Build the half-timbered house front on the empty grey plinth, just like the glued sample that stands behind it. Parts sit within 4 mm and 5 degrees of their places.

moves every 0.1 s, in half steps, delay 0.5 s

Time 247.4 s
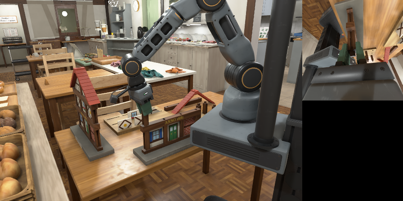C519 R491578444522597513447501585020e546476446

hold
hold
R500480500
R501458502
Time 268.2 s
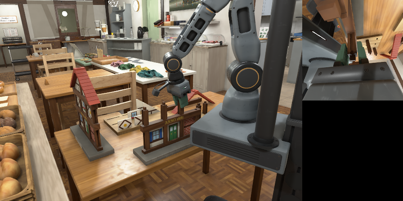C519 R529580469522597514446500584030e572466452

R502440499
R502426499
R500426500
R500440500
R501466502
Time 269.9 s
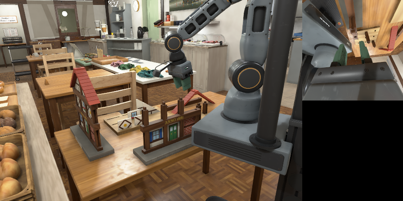C519 R532560467523596514447501585036e592465447

B445500500
B453500498
B465500500
B479500501
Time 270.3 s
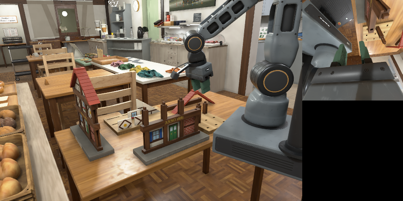C519 R550560453522597514446500584036e609465434

B492500499
B500500492
B503500482
B503500470
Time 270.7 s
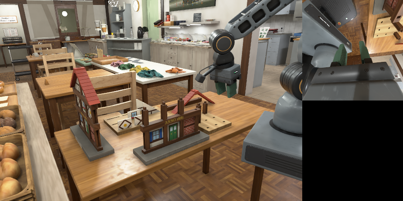C519 R568560438522597514446500584036e628465420

B504500461
R501500502 B505499452
B506499444
B506499437
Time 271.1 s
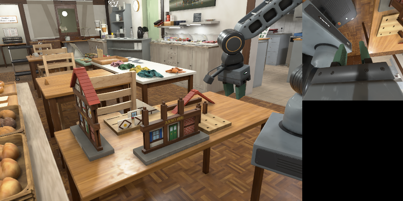C519 R572560435522597514446500584036e632465416

B507499432
B508499426
B508499423
B508499421
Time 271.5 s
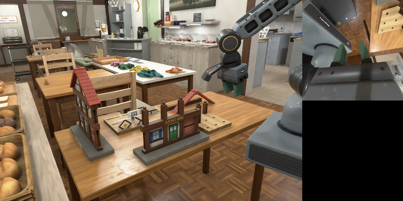C519 R574560444524597511456500590036e632465418

B508499419
B508499419
B508499420
B507499424
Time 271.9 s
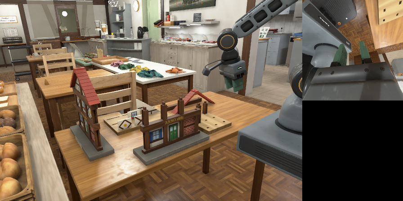C519 R581560458525597506475500597036e632465422

B507499428
B507499435
B506499441
B505499449
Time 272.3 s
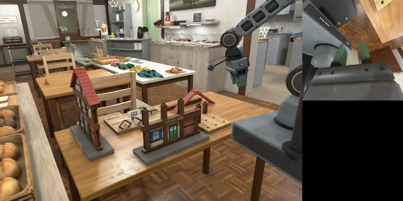C519 R592560473526597500498500600036e633465426

B504499457
B503499467
B502499477
B501499487
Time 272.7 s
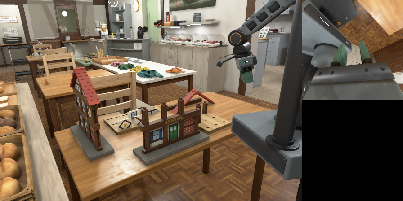C519 R605560484526597495520500598036e634465429

R498500501 B501499497
B502499507
R500500500 B504499517
B506500528
